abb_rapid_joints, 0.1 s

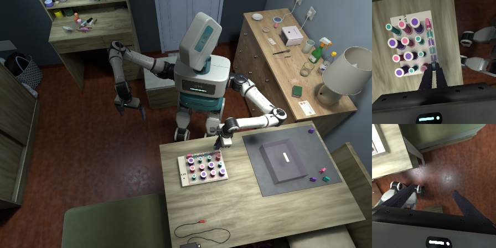R joints -15 124 30 107 -56 90 -149, 381 -355 252, 0 0 -100, 0 -100 0, 128. L joints 88 51 -73 113 -83 94 -5, 426 175 151, 6 -17 -98, -93 -37 1, 11. Torso joints 304. Base. Camera 1007 124 1375, -49 -12 -86, -22 98 -1
T_ROB_R: MoveAbsJ [-15.3,123.7,30.0,107.2,-56.0,90.4,-149.3], vmax, fine, tool0;
T_ROB_R: g_MoveTo 128.0;
T_ROB_L: MoveAbsJ [88.2,50.7,-73.1,113.1,-83.4,94.2,-5.2], vmax, fine, tool0;
T_ROB_L: g_MoveTo 11.0;
Set_torso [303.5];
Set_base [0.0,0.0,0.0];

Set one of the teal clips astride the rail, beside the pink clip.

T_ROB_R: MoveAbsJ [-15.3,123.6,30.0,107.1,-55.9,90.4,-149.3], vmax, fine, tool0;
T_ROB_L: MoveAbsJ [88.5,41.0,-74.4,107.1,-86.2,93.2,-1.7], vmax, fine, tool0;
T_ROB_L: g_MoveTo 0.0;
Set_base [-0.1,0.0,0.0];
